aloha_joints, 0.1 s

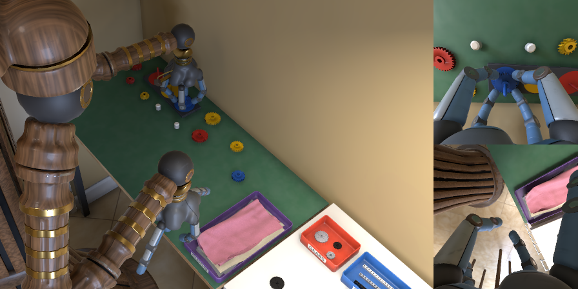R joints -53 -37 27 135 19 -99 91, 299 -213 974, -1 5 -100, 54 -84 -5, 28, tips 0 -24 179, 146 0 157, 0 24 179, -146 0 158. L joints 54 9 -43 81 6 -87 -40, 564 389 820, 0 0 -100, -88 47 0, 48, tips 0 33 179, 34 0 179, 0 -35 179, -34 0 179. Torso joints 622. Base. Camera 21 -1018 2297, 29 59 -75, 91 -41 3
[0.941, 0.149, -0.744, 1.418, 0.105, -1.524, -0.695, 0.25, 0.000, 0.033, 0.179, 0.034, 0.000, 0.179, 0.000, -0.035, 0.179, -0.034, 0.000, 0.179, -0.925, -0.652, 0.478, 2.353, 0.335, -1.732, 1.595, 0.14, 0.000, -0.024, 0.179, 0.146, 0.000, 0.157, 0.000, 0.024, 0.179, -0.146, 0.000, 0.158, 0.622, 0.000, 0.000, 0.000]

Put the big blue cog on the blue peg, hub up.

[0.938, 0.151, -0.743, 1.402, 0.107, -1.509, -0.696, 0.17, 0.000, 0.020, 0.173, 0.016, 0.000, 0.171, 0.000, -0.018, 0.172, -0.015, 0.001, 0.170, -0.925, -0.652, 0.478, 2.353, 0.335, -1.733, 1.596, 0.14, 0.000, -0.024, 0.179, 0.146, 0.000, 0.158, 0.000, 0.024, 0.179, -0.146, 0.000, 0.157, 0.622, 0.000, 0.000, 0.000]
